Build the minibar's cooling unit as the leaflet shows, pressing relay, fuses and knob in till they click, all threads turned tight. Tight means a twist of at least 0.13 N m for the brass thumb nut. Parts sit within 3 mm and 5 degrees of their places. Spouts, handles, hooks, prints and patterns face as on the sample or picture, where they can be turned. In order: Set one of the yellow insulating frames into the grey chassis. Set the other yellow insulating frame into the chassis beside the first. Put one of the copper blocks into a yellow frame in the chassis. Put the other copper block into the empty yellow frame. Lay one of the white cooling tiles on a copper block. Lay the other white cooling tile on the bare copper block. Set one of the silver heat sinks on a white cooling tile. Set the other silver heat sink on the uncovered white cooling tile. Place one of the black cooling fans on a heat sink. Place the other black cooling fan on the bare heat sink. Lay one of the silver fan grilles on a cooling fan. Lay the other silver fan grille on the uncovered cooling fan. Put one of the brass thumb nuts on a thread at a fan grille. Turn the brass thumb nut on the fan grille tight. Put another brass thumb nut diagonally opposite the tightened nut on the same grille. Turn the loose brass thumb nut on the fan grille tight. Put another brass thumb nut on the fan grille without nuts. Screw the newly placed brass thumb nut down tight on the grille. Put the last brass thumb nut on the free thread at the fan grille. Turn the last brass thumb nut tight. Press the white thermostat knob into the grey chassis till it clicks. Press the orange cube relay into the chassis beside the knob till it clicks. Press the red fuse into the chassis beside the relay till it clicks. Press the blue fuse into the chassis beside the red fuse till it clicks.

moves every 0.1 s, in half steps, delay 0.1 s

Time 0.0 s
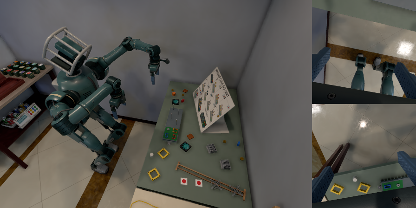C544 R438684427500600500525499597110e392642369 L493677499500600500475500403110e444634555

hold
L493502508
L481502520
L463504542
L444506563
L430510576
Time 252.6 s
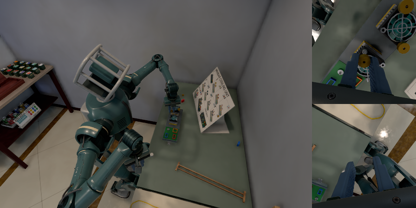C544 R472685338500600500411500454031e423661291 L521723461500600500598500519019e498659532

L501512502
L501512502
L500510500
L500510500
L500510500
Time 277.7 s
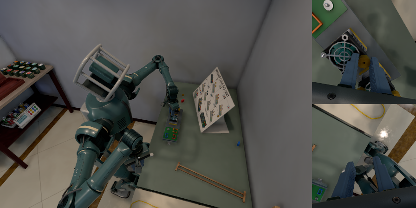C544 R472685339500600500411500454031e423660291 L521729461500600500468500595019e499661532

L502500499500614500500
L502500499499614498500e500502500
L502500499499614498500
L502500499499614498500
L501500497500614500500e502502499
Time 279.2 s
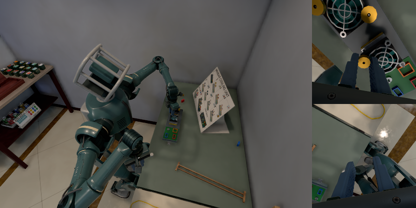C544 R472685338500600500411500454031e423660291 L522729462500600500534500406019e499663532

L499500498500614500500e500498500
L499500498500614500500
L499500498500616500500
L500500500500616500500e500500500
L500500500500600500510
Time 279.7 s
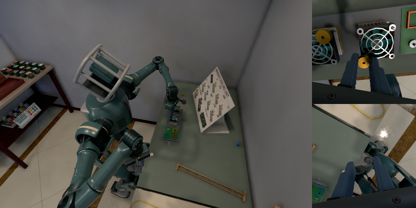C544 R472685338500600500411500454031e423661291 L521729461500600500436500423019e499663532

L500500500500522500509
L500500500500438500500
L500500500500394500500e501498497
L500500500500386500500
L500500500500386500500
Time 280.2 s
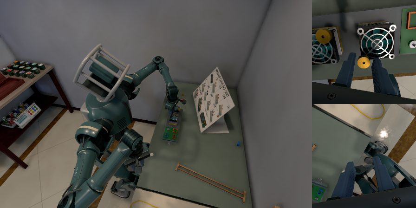C544 R472685338500600500411500454031e423660291 L521729461500600500455500411028e499663532

L500500500500386500500e501496497
L500500500500384500500
L500500500500386500500
L500500500498386501500e498496501
L500500500498386501500
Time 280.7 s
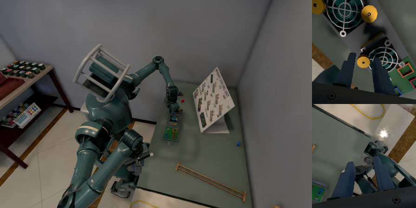C544 R472685338500600500411500454031e423661291 L521729461500600500554500416028e499663532

L500500500500386500500
L500500500500384500500e501498497
L500500500500384500500
L500500500500386500500
L500500500500386500500e500496500
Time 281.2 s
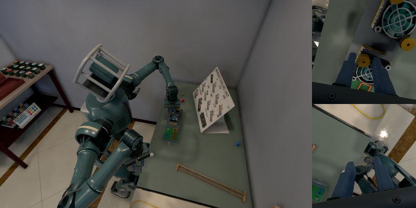C544 R472685338500600500411500454031e423660291 L521729461500600500600500504028e499662532

L500500500500386500500
L500500500500386500500
L500502500500386500500e498492501
L500500500500384500500
L500498500500384500500
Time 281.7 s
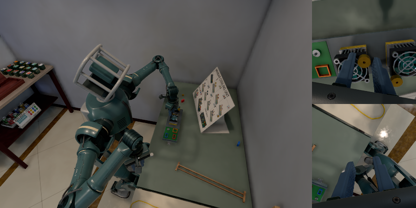C544 R472685338500600500411500454031e423661291 L522729461500600500547500588028e499661532

L500500500500386500500
L500500500500386500500e500496500
L500500500500386500500
L500500500500386500500
L500500500500386500500e500496500
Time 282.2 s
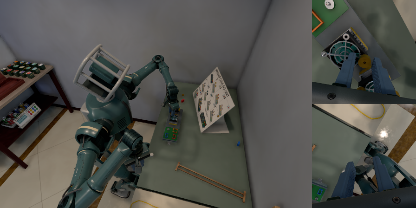C544 R472685338500600500411500454031e423661291 L521729461500600500447500585028e499661531

L500500500500386500500
L500500500500386500500
L500500500500392500500e500498500
L500500500500432500500
L500500500500474500500
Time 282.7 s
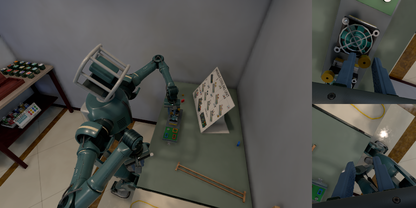C544 R472685338500600500411500454031e423660291 L521729461500600500400500502028e499660531

hold
hold
L500500500500548500472
L500500500500594500500e498496501
L500500500500614500500
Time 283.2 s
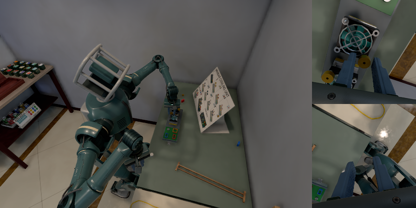C544 R472685338500600500411500454031e423660291 L521729461500600500402500520023e499660531

L502500499500614500500
L502500499500614500500
L502500499500614500500e502502499
L502500499500614500500
L502500499500614500500
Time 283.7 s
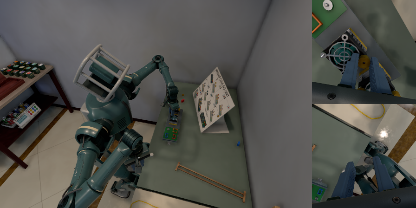C544 R472685339500600500411500454031e423661291 L521729461500600500467500594019e499661532

L502500499500614500500e500500500
L502500499500614500500
L502500499500614500500
L502500499500614500500e500498500
L501500497499616498500
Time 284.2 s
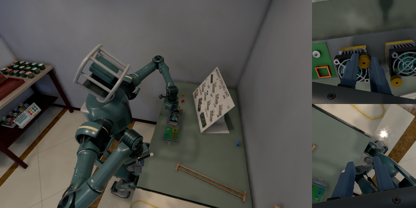C544 R472685338500600500411500454031e423661291 L521729462500600500565500576019e499662532

L501500497500616500500
L501500497500616500500
L501500497500614500500e502500499
L501500497498614501500
L501500497498614501500
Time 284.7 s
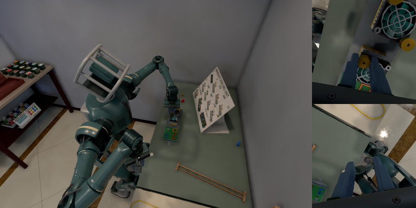C544 R472685339500600500411500454031e423661291 L521729462500600501598500482019e499662532

L501500497500614500500e499498503
L501500497500614500500
L499500498500616500500
L499500498500616500500
L499500498500614500500e500500500
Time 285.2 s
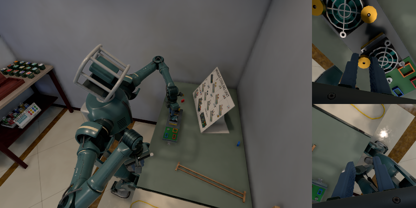C544 R472685338500600500411500454031e423661291 L522729462500600500534500406019e499663532

L499500498500614500500
L499500498500614500500
L499500498500614500500e500498500
L499500498500616500500
L500500500500608500500
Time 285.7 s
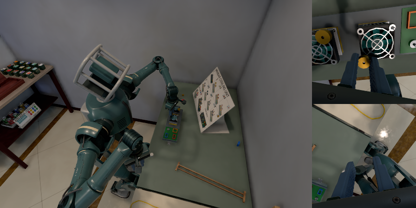C544 R472685338500600500411500454031e423661291 L521729461500600500436500423019e499663532

L500500500500568500500
hold
L500500500500504500500
hold
L500500500500494500510
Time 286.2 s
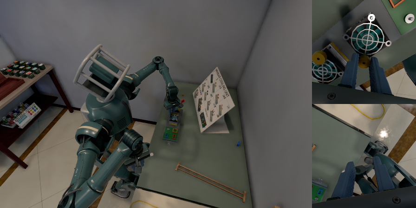C544 R472685338500600500411500454031e423661291 L521729461500600500411500455019e499664532

L500500500500454500509
L500500500500412500500e501494497
L500500500500390500500
L500498500500386500500
L500500500500386500500
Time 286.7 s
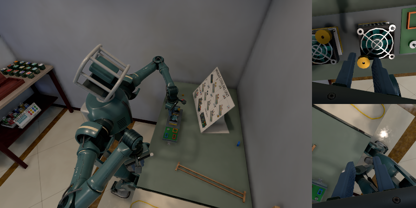C544 R472685338500600500411500454031e423661291 L521729461500600500454500411028e499663532

L500500500498386501500e498496501
L500500500498386501500
L500500500500386500500
L500500500500386500500e501496497
L500500500500384500500
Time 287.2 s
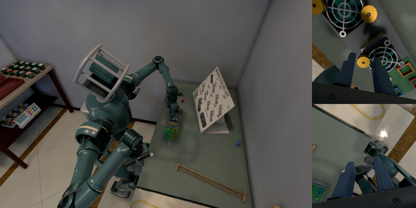C544 R472685338500600500411500454031e423661291 L521729461500600500553500415028e499663532

L500500500500384500500
L500500500500394500500
L500500500500434500500e498492501
L500500500500474500500
hold
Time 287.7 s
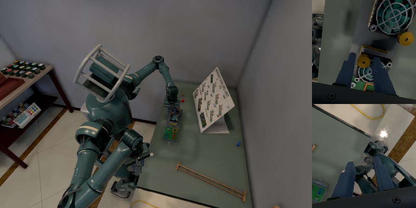C544 R472685338500600500411500454031e423661291 L521729461500600500598500482028e499662532

hold
L500500500500548500472
L500500500500594500500
L500500500500612500500
L503500501500614500500e499500503
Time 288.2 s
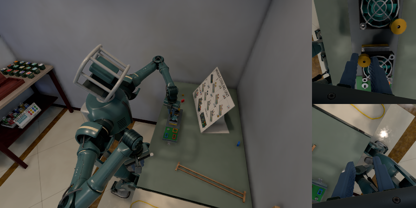C544 R472685338500600500411500454031e423661291 L521729461500600500582500443020e499662532

L503500501500614500500
L503500501500614500500
L503500501500616500500e500502500
L504500498500616500500
L504500498499614498500
